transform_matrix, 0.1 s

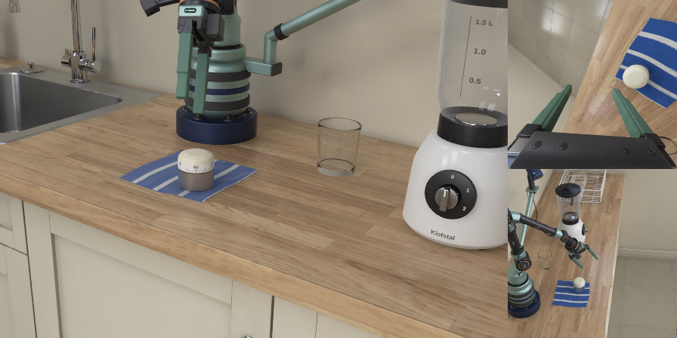R 320 178 172, 44 25 -86, -82 -28 -50, 80. Camera 1082 771 436, -79 -49 -36, -54 84 4
matrix: 0.365 -0.821 0.440 0.320 -0.928 -0.281 0.246 0.178 -0.078 -0.498 -0.864 0.172; gripper: 0.080

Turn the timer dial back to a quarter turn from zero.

done
